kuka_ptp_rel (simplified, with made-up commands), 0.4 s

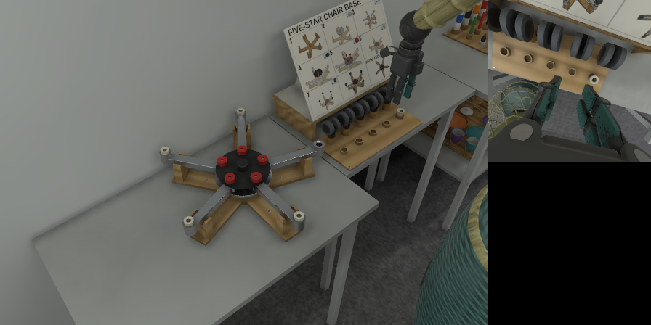R joints 170 25 -33 119 -22 -40 -3, 492 -587 144, 0 1 -100, -30 -95 -1, 40. Torso joints 532. Camera 192 629 1033, 43 -56 -71, -82 -57 -4

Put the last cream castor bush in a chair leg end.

PTP_REL {A1 -6.41, A2 1.60, A3 -5.19, A4 -4.51, A5 7.76, A6 3.61, A7 -11.92}
